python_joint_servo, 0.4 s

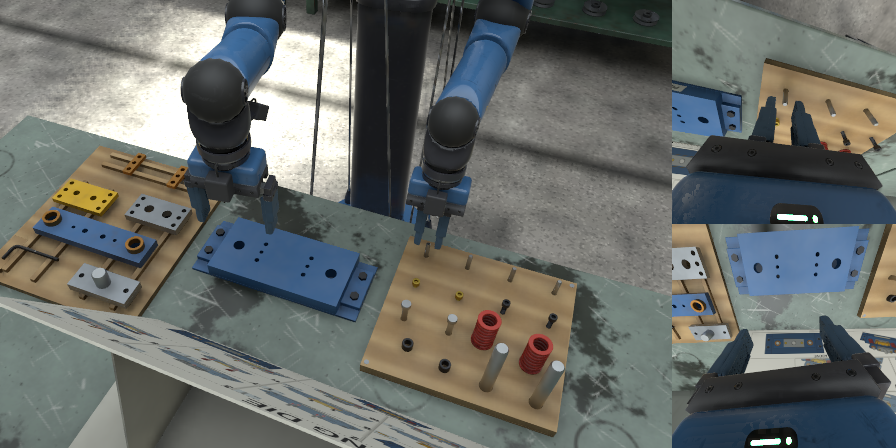R joints -10 26 86 0 -112 10, 571 -128 187, 0 0 -100, 0 100 0, 94. L joints -11 -7 103 -1 -84 7, 430 156 51, 20 -1 -98, 7 100 0, 25. Torso joints 845. Base. Camera 1111 138 842, -64 -14 -75, -22 98 1
right.servo_j([-0.177, 0.448, 1.498, 0.000, -1.946, 0.177])
right.gripper.move(0.094)
left.servo_j([-0.184, -0.127, 1.797, -0.022, -1.470, 0.117])
left.gripper.move(0.025)
torso.move(0.845)
base.move(0.000, 0.000, 0.000)

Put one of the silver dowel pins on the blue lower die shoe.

left.servo_j([-0.184, -0.127, 1.721, -0.023, -1.393, 0.119])
